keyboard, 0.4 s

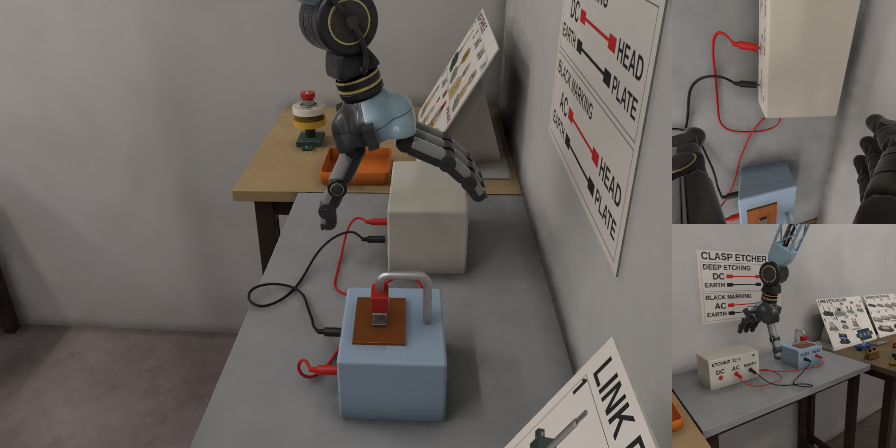R 76 416 845, 29 96 2, 95 -29 -10, 152, tips 0 -111 163, 30 109 166, 0 109 165, -30 109 166. Camera 547, -2 46 89, 100 5 0

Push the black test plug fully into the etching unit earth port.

> d14 f3 w51 k3 e2
